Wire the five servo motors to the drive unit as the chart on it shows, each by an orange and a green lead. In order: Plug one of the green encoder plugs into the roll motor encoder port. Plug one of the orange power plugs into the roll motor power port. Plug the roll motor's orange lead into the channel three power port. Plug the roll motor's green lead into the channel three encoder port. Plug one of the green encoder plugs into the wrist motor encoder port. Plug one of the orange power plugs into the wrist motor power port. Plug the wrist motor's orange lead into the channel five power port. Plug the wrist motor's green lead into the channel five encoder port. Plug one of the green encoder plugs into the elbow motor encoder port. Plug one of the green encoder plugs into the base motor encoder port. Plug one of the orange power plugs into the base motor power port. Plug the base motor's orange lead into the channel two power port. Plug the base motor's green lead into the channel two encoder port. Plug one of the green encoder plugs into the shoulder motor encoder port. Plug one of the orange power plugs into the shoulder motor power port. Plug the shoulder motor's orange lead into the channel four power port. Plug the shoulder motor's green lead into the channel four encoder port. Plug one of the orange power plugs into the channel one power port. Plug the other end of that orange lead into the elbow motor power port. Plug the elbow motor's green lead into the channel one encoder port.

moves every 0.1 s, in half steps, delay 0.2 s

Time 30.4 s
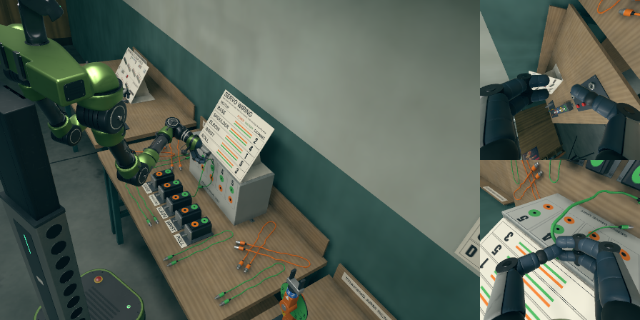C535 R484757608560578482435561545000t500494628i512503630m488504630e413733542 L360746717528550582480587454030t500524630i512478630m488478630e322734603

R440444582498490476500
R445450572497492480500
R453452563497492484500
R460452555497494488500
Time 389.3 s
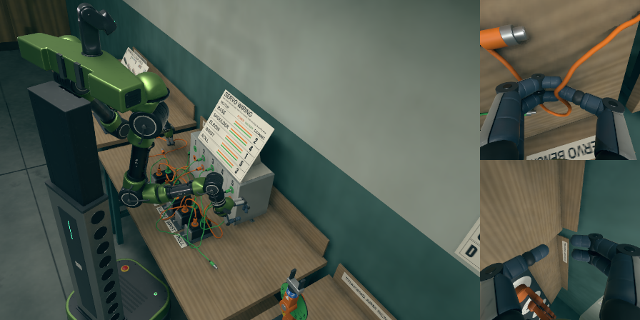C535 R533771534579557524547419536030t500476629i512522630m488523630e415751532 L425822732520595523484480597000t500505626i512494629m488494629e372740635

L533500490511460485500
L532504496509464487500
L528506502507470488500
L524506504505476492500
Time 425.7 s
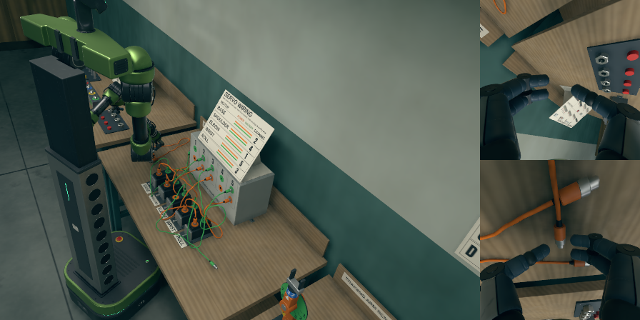C535 R398823706486598513418496443028t500477630i512522631m488522631e407751605 L354773739530574560407536503030t500524629i512477631m488477631e312751634

hold
hold
R501506492496502496500
R503512486490504493500
R503520484490506493500
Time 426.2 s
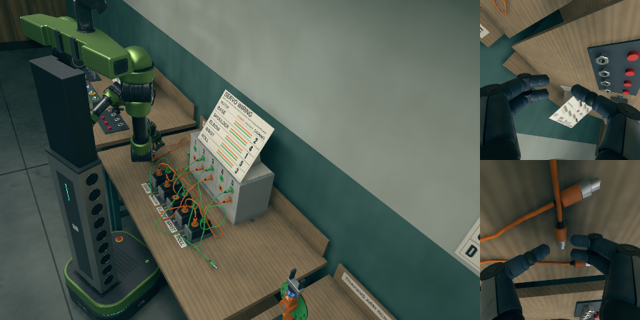C535 R398823705486598513418496443028t500477630i512522631m488522631e408751605 L354773739530574560407536503030t500524629i512477631m488477631e311751634

R503524488492504493500
R503530492
R500530496
R500522496
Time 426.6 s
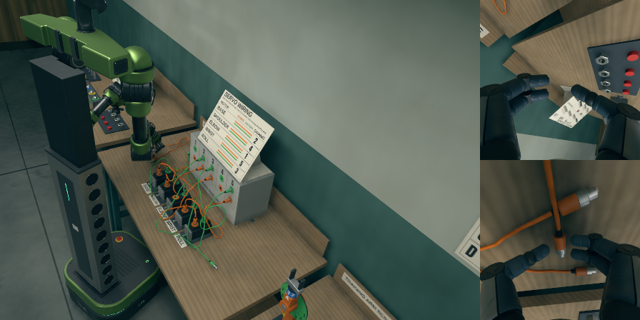C535 R399826703490599508416496446028t500477630i512522631m488522631e407751606 L354773739530574560407536503030t500524629i512477631m488477631e311751634

hold
Rt500499500
hold
hold
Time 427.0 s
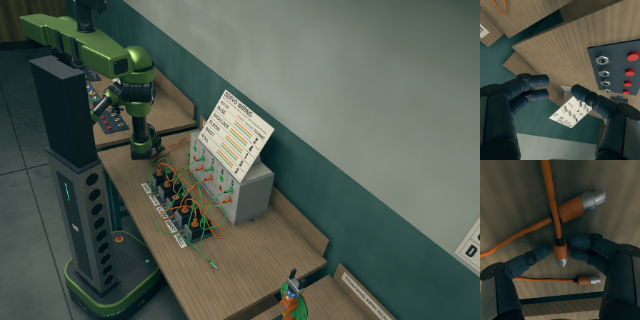C535 R399830703491599508416497446027t500478629i512522631m488522631e407751608 L354773739530574560407536503030t500524629i512477631m488477631e311751634

Rt500504501i500495500m500495500
hold
Ri500495500m500495500
Rt500504501i500495500m500495500
Rt500505501i500495500m500495500
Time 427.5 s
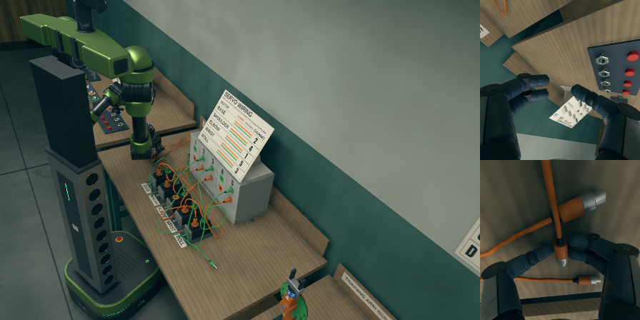C535 R399830703491599508416497446020t500481629i512518631m488518631e407751608 L354773739530574560407536503030t500524629i512477631m488477631e311751634

Rt500505500i500495500m500494500
Rt500500499i500499499m500499499
Rt500508495i500494496m500494496
Rt500516489i500488493m500488492
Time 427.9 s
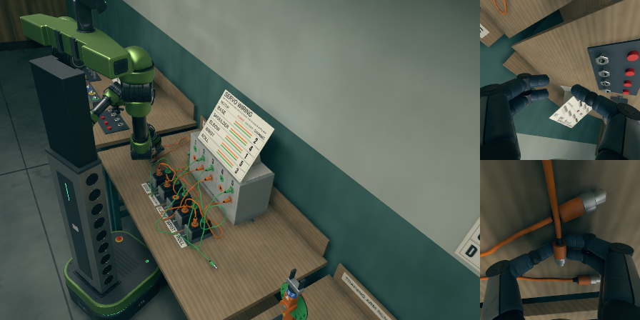C535 R399830703491599508416497446014t500484630i512515631m488514632e407751608 L354773739530574560407536503030t500524629i512477631m488477631e311751634

Rt500520485i500484491m500484490
Rt500517488i500486492m500485492
R500500498t500513493i500488494m500488494
Rt500511494
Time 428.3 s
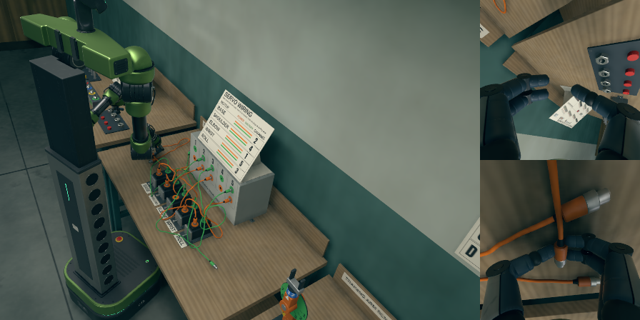C535 R399830703491599508416497446010t500486626i512514630m488514630e407751608 L354773739530574560407536503030t500524629i512477631m488477631e311751634

hold
hold
hold
hold
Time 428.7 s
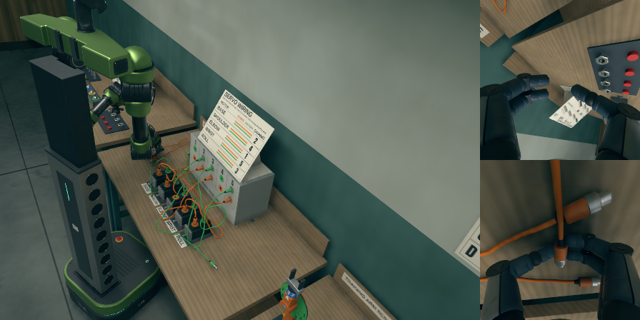C535 R399830703491599508416497446011t500486627i512514630m488514630e407751608 L354773739530574560407536503030t500524629i512477631m488477631e311751634

Rt500513492i500487493m500486493
Rt500515491i500485492m500485492
Rt500517489i500484491m500483490
Rt500515491i500485492m500485492
Rt500512494i500488494m500488494
R500494498t500511495
R500472498t500513493i500487493m500487493
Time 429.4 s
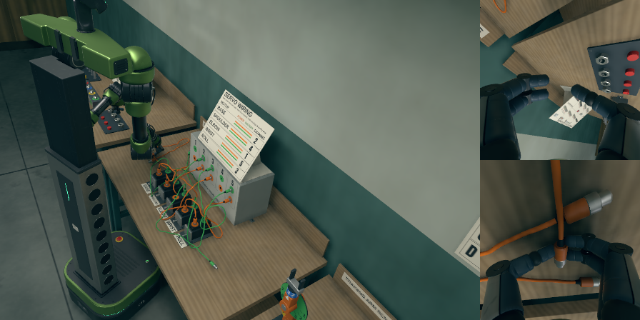C535 R399830703491599508416497446010t500486627i512514630m488514630e407751608 L354773739530574560407536503030t500524629i512477631m488477631e311751634

R500444498t500512494i500488494m500488494
R498416498
R502398496500502500500
R519388483500508502500t500514491i500487492m500487492
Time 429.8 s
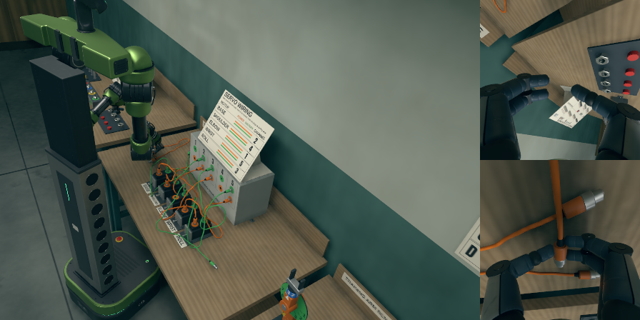C535 R399825703491599508416497446011t500486628i512514630m488513630e407751607 L354773739530574560407536503030t500524629i512477631m488477631e311751634

R541384467502516502500t500516490i500485491m500485491
R562388446504524502500t500518488i500484490m500484490
R577390431506530502500
R588398420506534500500t500517489
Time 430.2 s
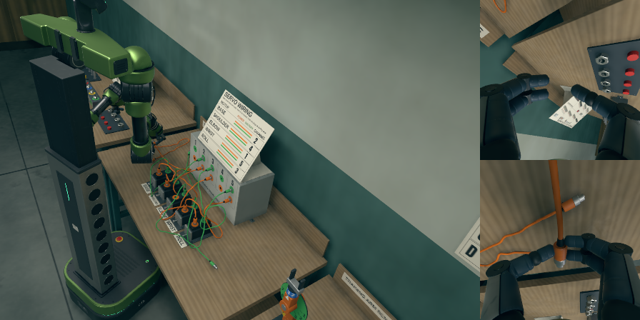C535 R403806700491599509413496451011t500486627i512514630m488513630e408752602 L354773739531574560407536503030t500524629i512477631m488477631e311751634

R592402415506536500500
R595410411504538498500
R595414409504540496500
R597420405502542494500
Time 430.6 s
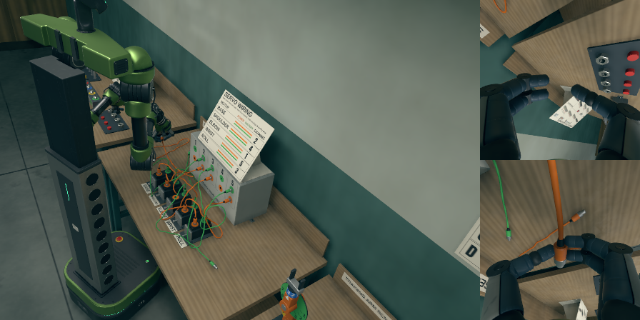C535 R418788687492598515405497469010t500486627i512514630m488513630e411753591 L354773739531574560407536503030t500524629i512477631m488477631e311751634

R597424401500544494500
R598432397498546494500
R600442395496546494500
R604454391494548494500
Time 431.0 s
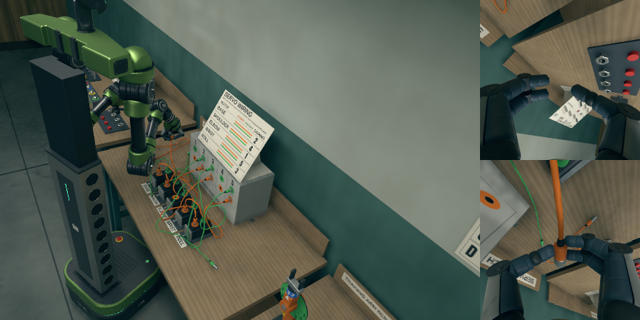C535 R435774671498598519400500493010t500486627i512514630m488513630e411753581 L354773739530574560407536503030t500524629i512477631m488477631e311751634

R606468389492548495500
R605478385490548495500
R601484381488548497500
R593486374488546495500
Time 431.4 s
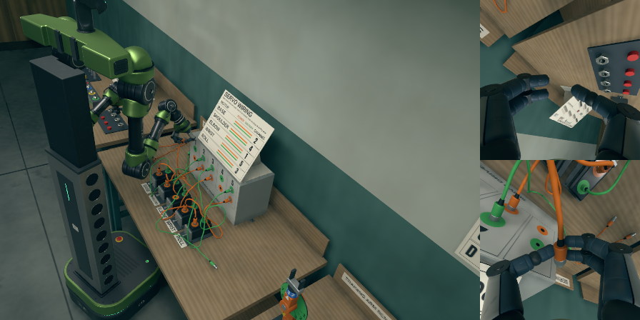C535 R453766653505599516402502521010t500486627i512514630m488513630e408753577 L354773739530574560407536503030t500524629i512477631m488477631e311751634

R586488368488546493500
R578488363487546491500
R574490361487544491500
R574494361491544489500
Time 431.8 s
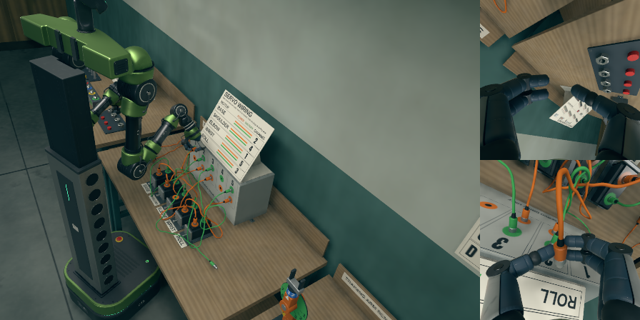C535 R470764631510599508411505546010t500486627i512514630m488513630e403752576 L354773739530574560407536503030t500524629i512477631m488477631e311751634

R578504365493542485500
R585522376497540482500
R588542392501534482500
R572564425503524484500
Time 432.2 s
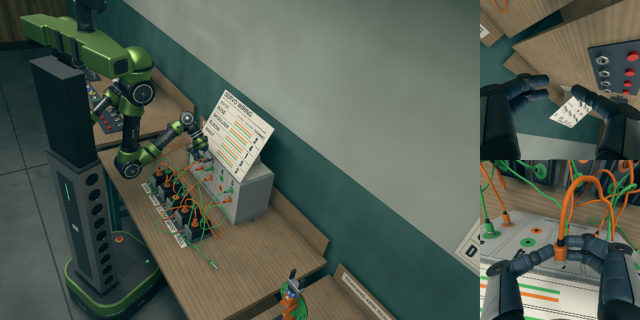C535 R483763608517599500426512566010t500486627i512514630m488513630e398752577 L354773739530574560407536503030t500524629i512477631m488477631e311751634

R549580459503514488500
R527590484
R514596497
R510596503
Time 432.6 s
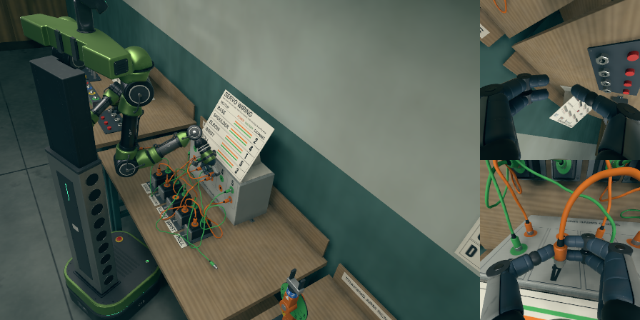C535 R495774597524597500437516576010t500486627i512514630m488513630e395752580 L354773739530574560407536503030t500524629i512477631m488477631e311751634

R508594505
R506586504
R506576502
R502550500t500516490m500484490
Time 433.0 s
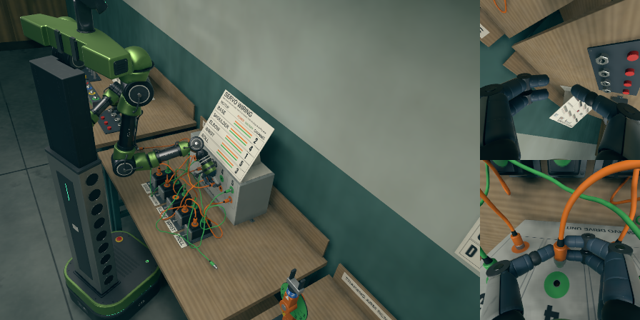C535 R497791597525597499438517576010t500486627i512514630m488513630e393751579 L354773739530574560407536503030t500524629i512477631m488477631e311751634

R500524500t500515492i500485491m500485491
Rt500513493i500486492m500486492
Rt500511495i500488493m500488493
hold
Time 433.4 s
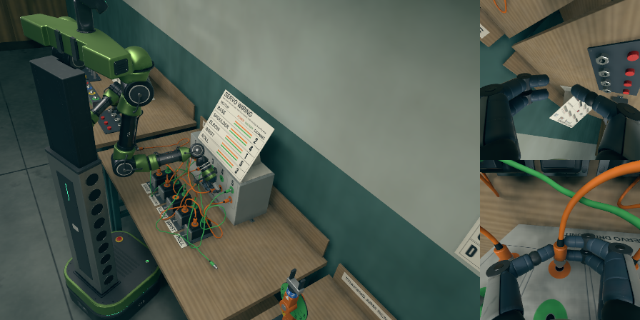C535 R497799597525597499438517576010t500486628i512514630m488513630e392751579 L354773739530574560407536503030t500524629i512477631m488477631e311751634

hold
R502498500
R506498500500498500500
R508498503
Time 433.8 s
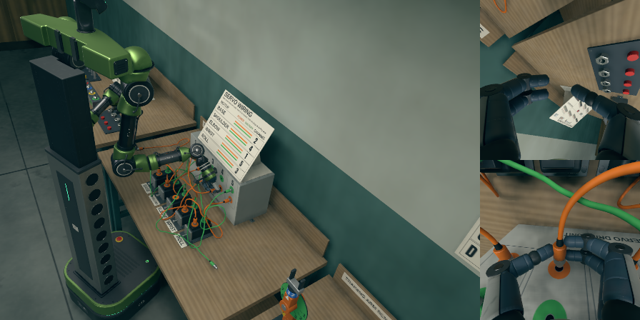C535 R497799597525597499438517576011t500485629i512513629m488513629e392751579 L354773739530574560407536503030t500524629i512477631m488477631e311751634

R510500503
R508500505
R508502505
R506502502
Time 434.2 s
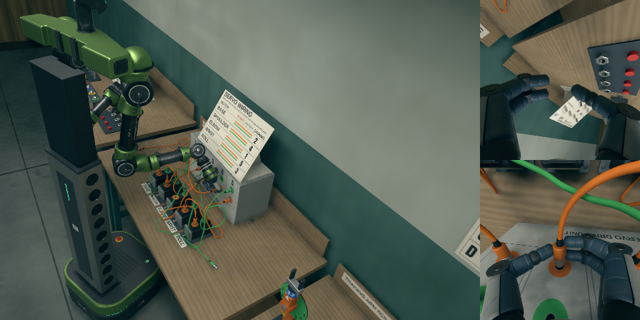C535 R499799598525597499437517576011t500485629i512513629m488513629e393751580 L354773739530574560407536503030t500524629i512477631m488477631e311751634

R506500502
R504500502
R504500502
Rt500515491i500488493m500488494
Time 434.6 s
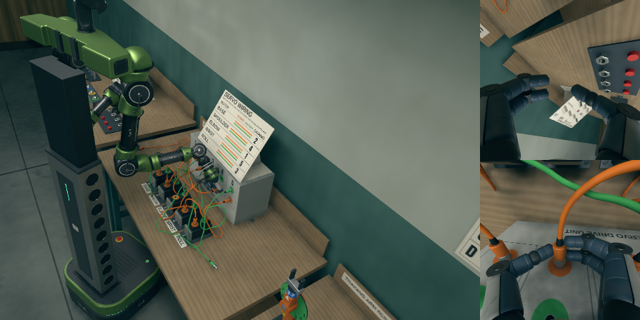C535 R500799599525597499437517576011t500485629i512513629m488513629e395752580 L354773739530574560407536503030t500524629i512477631m488477631e311751634

Rt500517489i500486492m500487493
R502500500t500519487i500485491m500485491
hold
Rt500518488m500485492
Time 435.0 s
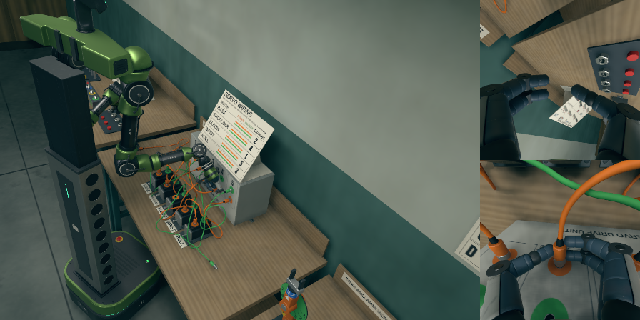C535 R500799599525597499437517576011t500485628i512513629m488513629e395752580 L354773739530574560407536503030t500524629i512477631m488477631e311751634

hold
R504500502
R510500505
R515500509
R519500511
R519498511
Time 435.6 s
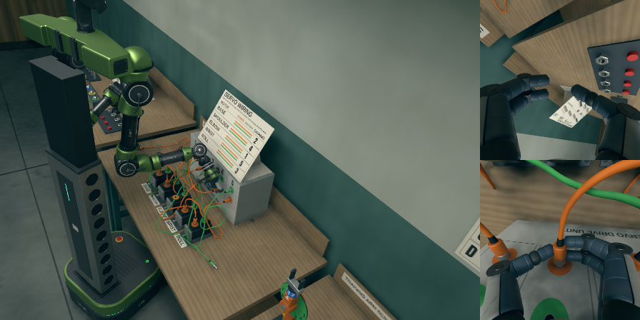C535 R501799599525597499437517576010t500485628i512513629m488513629e396752581 L354773739530574560407536503030t500524629i512477631m488477631e311751634

hold
R512500507
R504500502
R498500498
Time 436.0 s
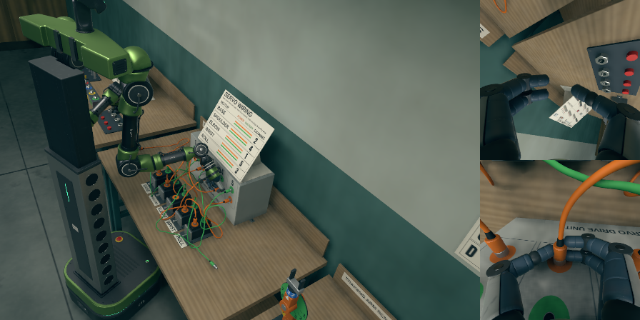C535 R502799600525597499437517576010t500486628i512514629m488513629e398752581 L354773739531574560407536503030t500524629i512477631m488477631e311751634

R494500496
R492500495
Rt500516489i500486492m500486493
R494500496t500513492i500489494m500489494
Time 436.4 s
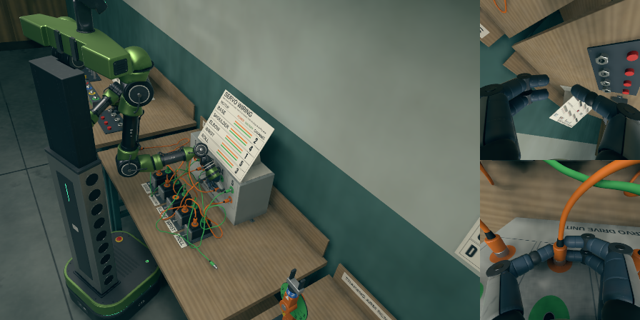C535 R502799600526597500437517576010t500485628i512513629m488513629e397752581 L354773739530574560407536503030t500524629i512477631m488477631e311751634

Rt500515491i500487494m500487494
Rt500517489i500486492m500486493
Rt500518488i500485492m500485492
Rt500514491i500488494m500488494
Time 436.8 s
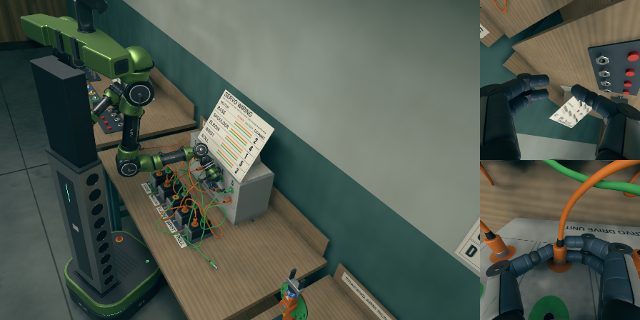C535 R502799600526597500437517576011t500485628i512513629m488513629e397752581 L354773739530574560407536503030t500524629i512477631m488477631e312751634

R496500498t500505497i500496498m500496498
Rt500499500i500501500m500501500
Rt500498500i500502500m500502500
R496496498t500497500i500503500m500503500
R488474495t500496500i500504500m500504500
R480444495t500493500i500507500m500508500
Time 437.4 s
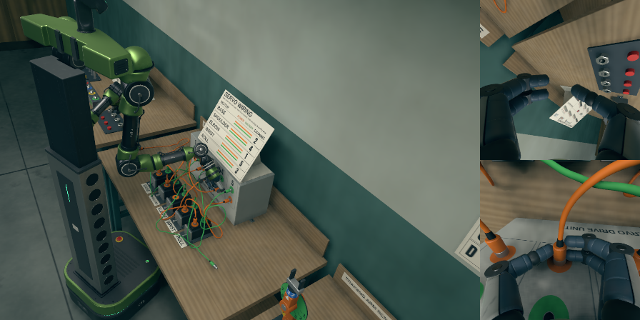C535 R502799600525597499437517576014t500483628i512515630m488514630e397752581 L354773739530574560407536503030t500524629i512477631m488477631e311751634

R478416494t500495501i500506501m500507501
R482398497
R486390497
R486390503500498500500
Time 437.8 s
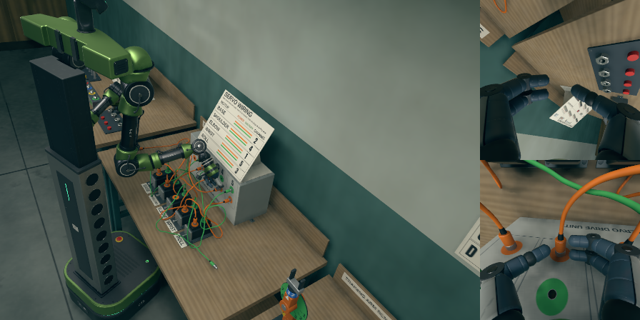C535 R499792599525597500437517576026t500477629i512521630m488521630e395752580 L354773739530574560407536503030t500524629i512477631m488477631e311751634

R462404529500490496500
R433422561499482492500i500501500
R411438592499472488500
R402450611501468486500
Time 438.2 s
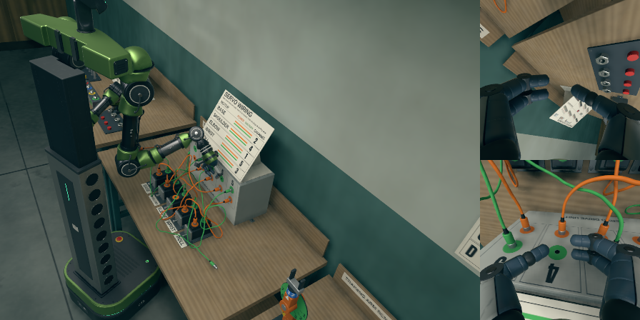C535 R496773601526596500436518575029t500476629i512522630m488523631e396752580 L354773739530574560407536503030t500524629i512477631m488477631e311751634

R407458626503464486500
R414464636503464488500
R422468641505464490500
R423468645505464492500
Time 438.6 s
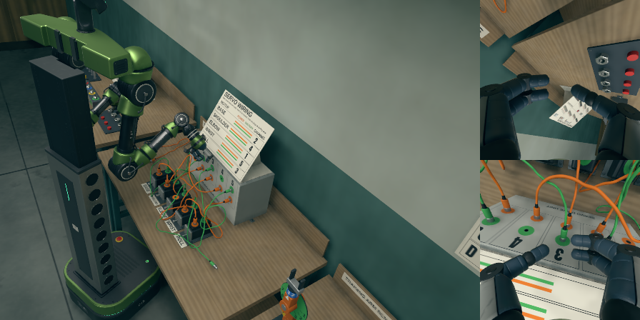C535 R481763619534594505426524562029t500476629i512523630m488523631e395750570 L354773739530574560407536503030t500524629i512477631m488477631e311751634

R421464645506464494500
R419464643506464496500
R419470643506462498500
R423480645504462502500
